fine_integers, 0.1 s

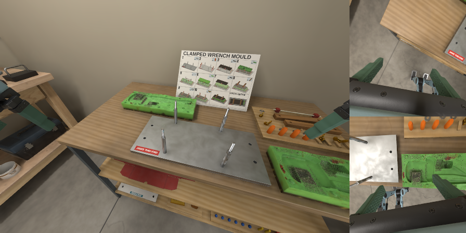R 409 -384 198, 15 9 -98, -4 -99 -10, 110. L 425 363 216, 21 1 -98, 1 -100 -1, 110. Base. Head 0 40. Camera 227 0 409, 76 0 -64, 0 -100 0
40919,-38382,19794,-30394,710,-2328,11000,42479,36337,21579,-31166,-100,-3344,11000,0,0,0,14,6998

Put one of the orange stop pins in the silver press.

41668,-37019,20480,-30819,278,-2712,11000,42448,36338,21672,-31174,-102,-3371,11000,-3,2,1,11,6996
